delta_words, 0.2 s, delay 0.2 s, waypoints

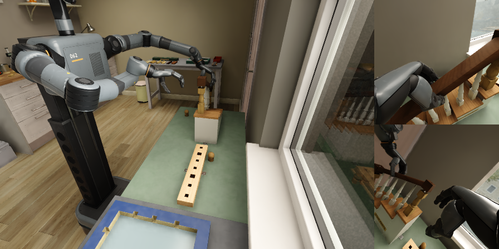R -70 323 941, 45 89 7, 88 -45 12, 61, tips 16 8 124, 27 85 125, 6 85 124, -16 85 121. L 126 399 1210, -10 90 -43, -96 2 27, 32, tips 17 -22 123, 26 -70 125, 6 -70 124, -15 -69 121. Base. Camera 703, -1 50 86, 100 2 0

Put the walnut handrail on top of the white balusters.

R down 1 close 1t500500500i500500500r500500500 L down 11 tipaway 0 close 14t504461485i498522493m500512496r500506499 B500500500
